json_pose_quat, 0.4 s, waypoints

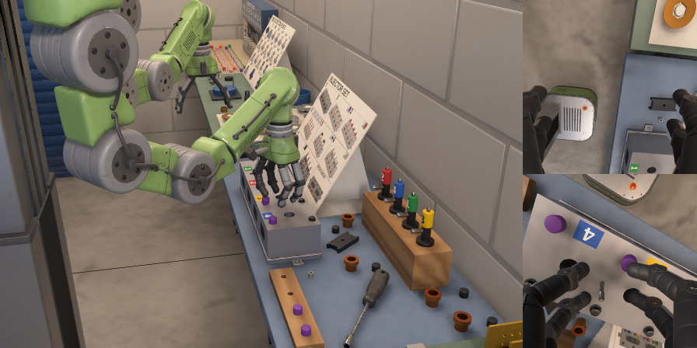R 420 109 114, -1 2 -100, -49 87 3, 38, tips 18 -29 147, 18 25 142, -18 29 146, -18 -29 147. L 293 569 200, 0 0 -100, 100 9 0, 126, tips 18 74 147, 18 -74 147, -18 -74 147, -18 74 147. Base. Camera 185 -1029 682, 16 90 -41, 98 -18 -2
{"right": {"position": [0.420, 0.109, 0.114], "rotation": [0.004, 0.256, -0.967, -0.013], "gripper": 0.038, "thumb": [0.018, -0.029, 0.147], "index": [0.018, 0.025, 0.142], "middle": [-0.018, 0.029, 0.146], "ring": [-0.018, -0.029, 0.147]}, "left": {"position": [0.293, 0.569, 0.200], "rotation": [0.002, 0.676, 0.737, 0.002], "gripper": 0.126, "thumb": [0.018, 0.074, 0.147], "index": [0.018, -0.074, 0.147], "middle": [-0.018, -0.074, 0.147], "ring": [-0.018, 0.074, 0.147]}, "base": [0.000, 0.000, 0.000]}

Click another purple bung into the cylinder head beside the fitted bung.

{"right": {"position": [0.421, 0.107, 0.122], "rotation": [-0.001, 0.256, -0.967, -0.003], "gripper": 0.048, "index": [0.018, 0.035, 0.151], "middle": [-0.018, 0.028, 0.147], "ring": [-0.018, -0.030, 0.147]}, "left": {"position": [0.295, 0.569, 0.200], "rotation": [0.001, 0.676, 0.737, 0.001]}}
